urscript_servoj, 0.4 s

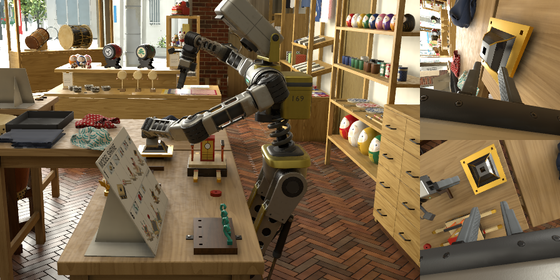R joints 119 69 -92 123 -81 98 -116, 380 -280 329, 26 -5 -97, -17 -98 0, 36. L joints 62 7 -80 63 -64 38 25, 489 -172 111, 0 -89 -46, 1 46 -89, 31. Torso joints 435. Base. Camera 331 1933 640, -4 -97 -24, -100 3 2
servoj([2.0800, 1.2004, -1.6137, 2.1488, -1.4173, 1.7188, -2.0209]) # right
rq_move(172) # right
servoj([1.0796, 0.1206, -1.3982, 1.1059, -1.1091, 0.6639, 0.4354]) # left
rq_move(184) # left
set_torso([0.435])
set_base([0.000, 0.000, 0.0000])

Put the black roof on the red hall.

servoj([1.0030, 0.0649, -1.3600, 0.9674, -1.0800, 0.6945, 0.2842]) # left
